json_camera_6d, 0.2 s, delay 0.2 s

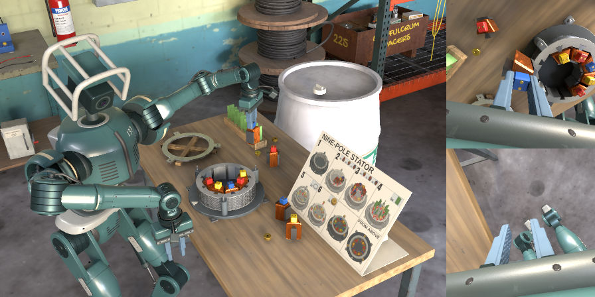R -138 306 1407, 6 85 53, -90 27 -34, 30. L 108 -93 1820, 6 85 53, -48 49 -73, 22. Base. Camera 1130, -5 -85 -53
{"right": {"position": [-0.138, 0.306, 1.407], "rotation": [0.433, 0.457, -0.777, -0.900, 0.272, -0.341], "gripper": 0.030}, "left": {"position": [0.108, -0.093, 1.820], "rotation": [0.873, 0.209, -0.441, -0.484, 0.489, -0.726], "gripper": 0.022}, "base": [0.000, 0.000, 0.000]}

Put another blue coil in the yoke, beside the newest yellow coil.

{"right": {"position": [-0.138, 0.306, 1.407], "rotation": [0.433, 0.457, -0.777, -0.900, 0.273, -0.340], "gripper": 0.030}, "left": {"position": [0.050, -0.020, 1.783], "rotation": [0.726, 0.328, -0.604, -0.685, 0.413, -0.600], "gripper": 0.000}, "base": [0.000, 0.000, 0.000]}
